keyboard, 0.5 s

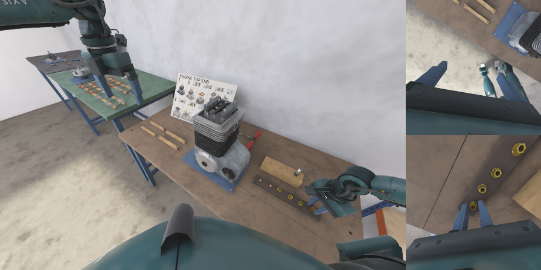R 423 551 188, 1 100 0, -17 0 99, 22. L -244 197 386, 0 100 0, 94 0 -34, 110. Base. Head -7 43. Camera 583, 0 68 73, 100 0 0

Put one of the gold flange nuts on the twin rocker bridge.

R> f2 x14
